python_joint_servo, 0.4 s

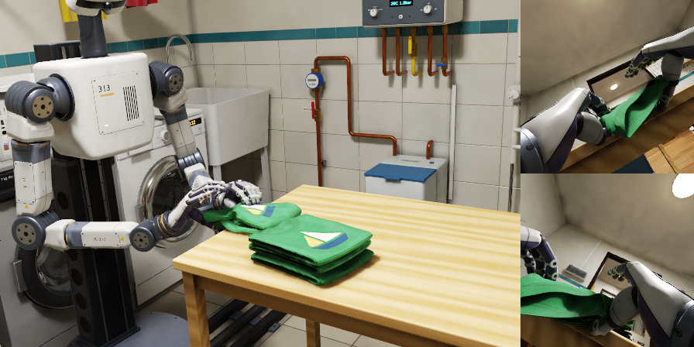R joints -9 7 -25 102 1 26 1, 506 -12 848, 88 44 -17, 16 8 98, 96, tips 15 -12 123, 21 106 124, 4 106 125, -13 107 121, -28 104 102. L joints -12 23 -29 105 38 34 -28, 487 102 811, 93 -29 -24, -23 7 -97, 12, tips 15 -32 124, 21 -59 125, 4 -60 125, -12 -54 122, -28 -56 109. Torso joints 629. Base. Camera 1397 -950 1314, -61 74 -28, 78 62 -7
right.servo_j([-0.152, 0.122, -0.438, 1.785, 0.026, 0.446, 0.019])
right.gripper.move(0.096)
right.move_thumb(0.015, -0.012, 0.123)
right.move_index(0.021, 0.106, 0.124)
right.move_middle(0.004, 0.106, 0.125)
right.move_ring(-0.013, 0.107, 0.121)
right.move_little(-0.028, 0.104, 0.102)
left.servo_j([-0.216, 0.393, -0.509, 1.832, 0.669, 0.589, -0.481])
left.gripper.move(0.012)
left.move_thumb(0.015, -0.032, 0.124)
left.move_index(0.021, -0.059, 0.125)
left.move_middle(0.004, -0.060, 0.125)
left.move_ring(-0.012, -0.054, 0.122)
left.move_little(-0.028, -0.056, 0.109)
torso.move(0.629)
base.move(0.000, 0.000, 0.000)

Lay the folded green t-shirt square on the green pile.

right.servo_j([-0.153, 0.123, -0.437, 1.804, 0.026, 0.427, 0.019])
right.move_index(0.021, 0.105, 0.124)
left.gripper.move(0.011)
left.move_thumb(0.015, -0.033, 0.124)
left.move_middle(0.004, -0.059, 0.125)
